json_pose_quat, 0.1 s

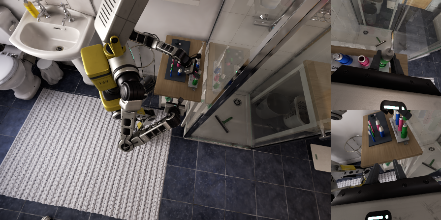R 288 -247 136, 44 69 -58, 84 -54 0, 39. L 517 -118 125, 59 -44 -68, -59 -81 0, 26. Base. Camera 42 -573 973, 18 32 -93, 93 -37 5
{"right": {"position": [0.288, -0.247, 0.136], "rotation": [0.221, -0.778, -0.428, -0.404], "gripper": 0.039}, "left": {"position": [0.517, -0.118, 0.125], "rotation": [0.125, 0.870, -0.284, 0.382], "gripper": 0.026}, "base": [0.000, 0.000, 0.000]}

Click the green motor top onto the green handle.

{"left": {"position": [0.517, -0.117, 0.117], "gripper": 0.000}}
